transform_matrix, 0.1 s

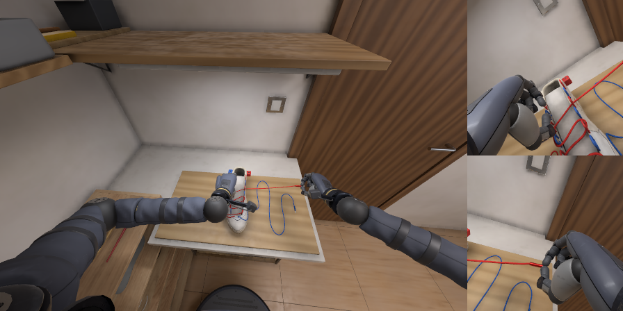R 522 -243 1017, 34 33 -88, 94 -17 30, 0, tips 17 37 106, 19 52 108, 7 44 66, -10 42 59, -21 40 54. L 507 36 1000, 38 -10 -92, -92 4 -39, 6, tips 17 -32 106, 18 -62 108, 6 -44 74, -10 -40 66, -22 -39 60. Base. Camera 132 7 1560, 71 6 -70, 8 -100 0
right matrix: 0.049 0.938 0.343 0.522 0.929 -0.168 0.329 -0.243 0.366 0.303 -0.880 1.017; gripper: 0.000; thumb: 0.017 0.037 0.106; index: 0.019 0.052 0.108; middle: 0.007 0.044 0.066; ring: -0.010 0.042 0.059; little: -0.021 0.040 0.054
left matrix: -0.073 -0.920 0.384 0.507 -0.994 0.037 -0.098 0.036 0.076 -0.389 -0.918 1.000; gripper: 0.006; thumb: 0.017 -0.032 0.106; index: 0.018 -0.062 0.108; middle: 0.006 -0.044 0.074; ring: -0.010 -0.040 0.066; little: -0.022 -0.039 0.060
base: 0.000 0.000 0.000

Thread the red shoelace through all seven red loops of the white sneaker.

right matrix: 0.049 0.938 0.343 0.522 0.929 -0.168 0.329 -0.243 0.367 0.303 -0.880 1.017; thumb: 0.018 0.040 0.105; index: 0.019 0.049 0.107
left matrix: 0.006 -0.924 0.382 0.493 -0.997 0.022 0.069 0.033 -0.072 -0.382 -0.921 0.984; gripper: 0.005; index: 0.018 -0.061 0.107; middle: 0.006 -0.043 0.074; little: -0.021 -0.039 0.060
